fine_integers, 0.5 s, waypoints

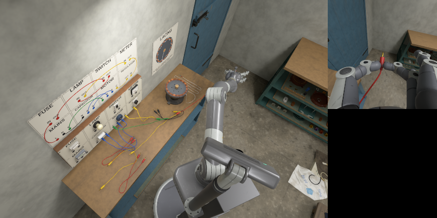R 711 -633 1102, 61 -70 -37, -73 -68 9, 4, tips 0 -16 160, 30 94 177, 0 12 161, -30 94 177. Base. Camera -119 443 2381, 47 -26 -85, -38 -92 7
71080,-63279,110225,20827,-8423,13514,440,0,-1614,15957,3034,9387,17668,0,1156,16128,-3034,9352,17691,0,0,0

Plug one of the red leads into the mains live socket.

71101,-63580,110746,20752,-8394,13593,0,0,-620,15292,3034,9304,17622,0,-167,15379,-3034,9372,17680,-3,0,-5
